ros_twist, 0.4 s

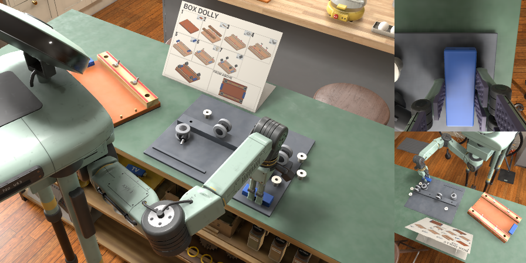R 567 -330 913, 0 0 -100, -96 -28 0, 32. Base. Camera -90 -764 1894, 49 53 -69, 75 -66 2

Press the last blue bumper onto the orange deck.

twist: {linear: {x: 0.000, y: 0.000, z: 0.000}, angular: {x: 0.00, y: 0.00, z: 0.00}}
gripper: {position: 0.016}
cmd_vel: {linear: {x: 0.000, y: 0.000}, angular: {z: 0.000}}
